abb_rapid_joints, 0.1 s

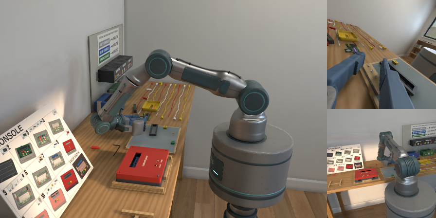R joints 16 67 77 -45 105 -26, 438 -293 40, -86 -47 -20, -48 88 2, 42. Torso joints 130. Base. Camera 680 1176 660, -21 -91 -35, -98 21 4
MoveAbsJ [15.9,67.1,76.7,-45.3,104.7,-26.5], vmax, fine, tool0;
g_MoveTo 42.0;
Set_torso [129.7];
Set_base [0.0,0.0,0.0];

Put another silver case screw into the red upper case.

MoveAbsJ [15.8,67.7,76.1,-45.3,104.7,-26.5], vmax, fine, tool0;
g_MoveTo 12.0;
Set_base [0.1,0.2,0.0];
